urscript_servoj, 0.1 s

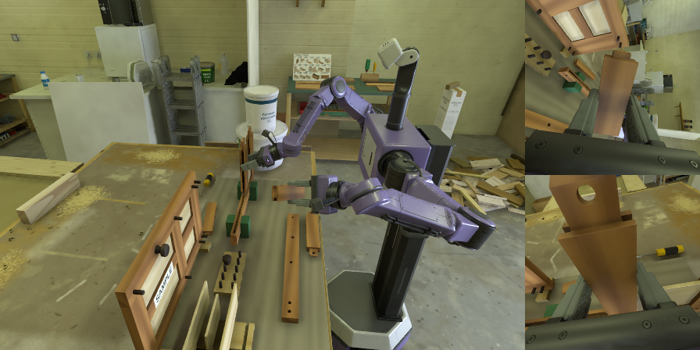R joints 135 -12 44 87 51 59 100, 637 68 242, 90 -1 -43, -1 -100 0, 60. L joints 90 114 113 103 124 71 2, 438 493 393, 78 -52 -35, 6 -48 87, 39. Torso joints 786. Base. Camera 453 1203 866, 9 -86 -51, -100 -10 0
servoj([2.3526, -0.2034, 0.7753, 1.5233, 0.8978, 1.0358, 1.7371]) # right
rq_move(93) # right
servoj([1.5743, 1.9863, 1.9797, 1.8030, 2.1584, 1.2423, 0.0391]) # left
rq_move(149) # left
set_torso([0.786])
set_base([0.000, 0.000, 0.0000])

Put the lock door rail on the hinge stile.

servoj([2.3419, -0.2071, 0.7689, 1.5281, 0.8817, 1.0375, 1.7550]) # right
rq_move(120) # right
servoj([1.5752, 1.9877, 1.9794, 1.8041, 2.1596, 1.2419, 0.0388]) # left
rq_move(176) # left
set_base([0.000, 0.000, 0.0006])
